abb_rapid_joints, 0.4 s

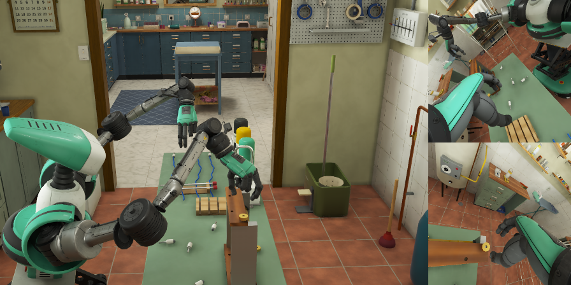R joints 127 34 -79 74 67 -109 67, 603 -219 350, 0 0 -100, 81 -59 0, 44, tips 15 17 124, 24 76 125, 7 76 125, -10 41 63, -21 39 57. L joints 133 47 -93 59 139 -111 -70, 504 273 343, 0 0 -100, 19 98 0, 70, tips 15 -4 125, 24 -89 125, 7 -89 125, -10 -40 66, -22 -39 60. Torso joints 189. Base. Camera 252 -1363 984, 21 91 -37, 97 -23 -1
T_ROB_R: MoveAbsJ [126.5,33.5,-78.8,74.5,66.6,-109.1,66.7], vmax, fine, tool0;
T_ROB_R: g_MoveTo 43.7;
T_ROB_R: Set_thumb [15.1,17.3,124.0];
T_ROB_R: Set_index [23.9,75.8,125.1];
T_ROB_R: Set_middle [6.6,76.3,125.0];
T_ROB_R: Set_ring [-9.8,41.1,63.3];
T_ROB_R: Set_little [-21.0,38.8,57.4];
T_ROB_L: MoveAbsJ [133.3,46.8,-93.3,59.3,138.9,-110.6,-69.8], vmax, fine, tool0;
T_ROB_L: g_MoveTo 70.5;
T_ROB_L: Set_thumb [15.3,-3.8,124.6];
T_ROB_L: Set_index [24.2,-89.2,125.1];
T_ROB_L: Set_middle [6.9,-89.4,125.3];
T_ROB_L: Set_ring [-10.1,-39.9,65.7];
T_ROB_L: Set_little [-21.7,-39.2,59.6];
Set_torso [189.0];
Set_base [0.0,0.0,0.0];

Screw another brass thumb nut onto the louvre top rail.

T_ROB_R: MoveAbsJ [126.7,33.5,-78.7,74.4,66.5,-109.2,66.5], vmax, fine, tool0;
T_ROB_R: g_MoveTo 43.8;
T_ROB_R: Set_thumb [15.3,17.3,124.0];
T_ROB_R: Set_index [23.9,75.9,125.0];
T_ROB_R: Set_middle [6.6,76.2,125.1];
T_ROB_R: Set_ring [-9.8,40.8,66.2];
T_ROB_R: Set_little [-21.0,38.9,59.9];
T_ROB_L: g_MoveTo 70.6;
T_ROB_L: Set_thumb [15.4,-3.2,124.5];
T_ROB_L: Set_index [24.2,-89.3,125.1];
T_ROB_L: Set_middle [6.8,-90.0,125.3];
T_ROB_L: Set_ring [-10.1,-39.9,65.8];
T_ROB_L: Set_little [-21.4,-39.2,59.6];
Set_base [0.2,-0.1,0.0];
